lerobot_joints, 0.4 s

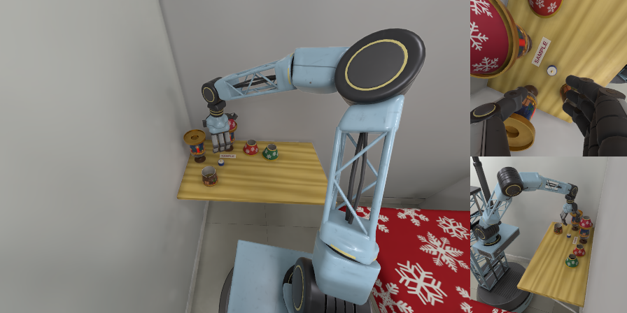R joints 5 36 60 98 -33 62 -149, 589 408 172, 2 6 -100, -84 -54 -5, 74, tips 0 -53 176, 30 40 178, 0 45 178, -30 41 178. Torso joints 375. Base. Head 10 48. Camera 18 217 724, 66 12 -74, 17 -99 0
{"j1.pos": 5.1, "j2.pos": 36.2, "j3.pos": 59.6, "j4.pos": 98.2, "j5.pos": -33.2, "j6.pos": 62.2, "j7.pos": -148.7, "grip.pos": 49, "thumb_x.pos": 0.0, "thumb_y.pos": -52.7, "thumb_z.pos": 176.1, "index_x.pos": 30.3, "index_y.pos": 40.4, "index_z.pos": 178.2, "middle_x.pos": 0.0, "middle_y.pos": 44.9, "middle_z.pos": 178.2, "ring_x.pos": -30.3, "ring_y.pos": 40.9, "ring_z.pos": 178.4, "t1.pos": 374.6, "forward.pos": 0.0, "left.pos": 0.0, "turn_left.pos": 0.0, "pan.pos": 9.9, "tilt.pos": 47.9}

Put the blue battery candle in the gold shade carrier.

{"j1.pos": 4.4, "j2.pos": 39.0, "j3.pos": 57.0, "j4.pos": 102.3, "j5.pos": -36.9, "j6.pos": 56.4, "j7.pos": -148.1, "grip.pos": 41, "thumb_x.pos": 0.0, "thumb_y.pos": -44.6, "thumb_z.pos": 175.1, "index_x.pos": 30.3, "index_y.pos": 36.2, "index_z.pos": 177.2, "middle_x.pos": 0.0, "middle_y.pos": 38.5, "middle_z.pos": 177.2, "ring_x.pos": -30.3, "ring_y.pos": 36.4, "ring_z.pos": 177.4, "t1.pos": 374.6, "forward.pos": 0.0, "left.pos": 0.0, "turn_left.pos": 0.0, "pan.pos": 10.0, "tilt.pos": 47.9}
